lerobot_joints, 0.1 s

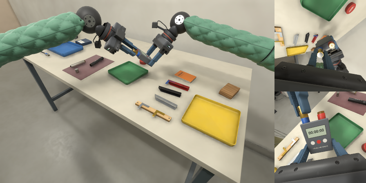R joints 88 46 -78 102 119 -71 -48, 758 -83 136, -13 64 -76, 98 21 0, 70. L joints 89 45 -76 115 102 -52 -52, 721 -6 197, 16 -76 -63, 81 -27 53, 19. Torso joints 474. Camera 148 -3 443, 77 -3 -64, -4 -100 0
{"right_j1.pos": 87.6, "right_j2.pos": 45.8, "right_j3.pos": -78.3, "right_j4.pos": 102.5, "right_j5.pos": 119.3, "right_j6.pos": -71.3, "right_j7.pos": -47.8, "right_grip.pos": 63, "left_j1.pos": 88.7, "left_j2.pos": 44.8, "left_j3.pos": -75.6, "left_j4.pos": 114.9, "left_j5.pos": 102.1, "left_j6.pos": -52.0, "left_j7.pos": -52.4, "left_grip.pos": 17, "t1.pos": 473.8}

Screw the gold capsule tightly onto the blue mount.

{"right_j1.pos": 87.8, "right_j2.pos": 45.8, "right_j3.pos": -78.2, "right_j4.pos": 102.4, "right_j5.pos": 119.5, "right_j6.pos": -71.4, "right_j7.pos": -47.6, "right_grip.pos": 54, "left_j1.pos": 87.0, "left_j2.pos": 44.5, "left_j3.pos": -73.4, "left_j4.pos": 114.8, "left_j5.pos": 101.4, "left_j6.pos": -53.3, "left_j7.pos": -82.0, "left_grip.pos": 13, "t1.pos": 471.3}
